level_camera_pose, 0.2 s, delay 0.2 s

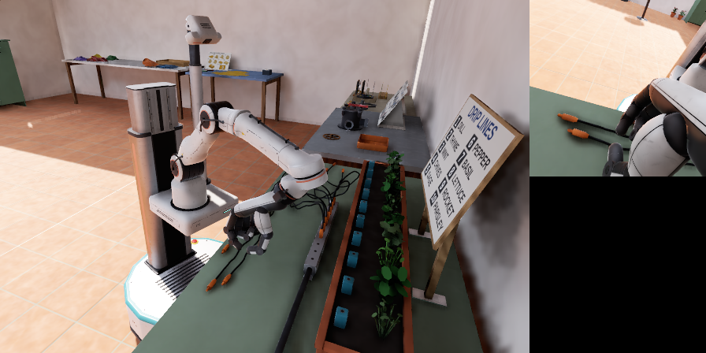R -38 564 699, -13 95 -27, -85 3 52, 5, tips 25 48 155, 25 86 157, 9 61 105, -14 57 94, -30 55 85. Base. Camera 1420, 1 43 90, 100 -3 0
R491641425487595473415503552005t500500500i500500500m500500500r500500500l500500500 B500500500

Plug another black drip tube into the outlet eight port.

R483647420474586456410494542004
